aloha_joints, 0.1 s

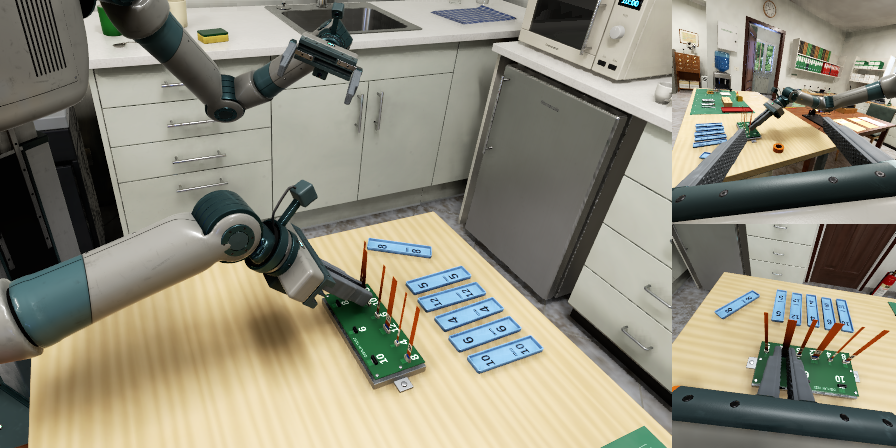R joints 55 21 -63 92 -129 53 8, 724 60 50, 45 60 -66, 80 -60 0, 10. L joints 0 38 34 112 -58 86 -34, 462 361 236, 36 -93 -7, -88 -37 31, 128. Torso joints 743. Camera 940 -473 577, -36 73 -57, 88 48 6
[-0.004, 0.655, 0.595, 1.962, -1.017, 1.499, -0.589, 1.00, 0.951, 0.375, -1.098, 1.614, -2.252, 0.933, 0.136, 0.07, 0.743]

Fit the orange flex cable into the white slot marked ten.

[-0.004, 0.655, 0.595, 1.964, -1.017, 1.498, -0.587, 1.00, 0.968, 0.352, -1.117, 1.579, -2.250, 0.920, 0.137, 0.05, 0.742]
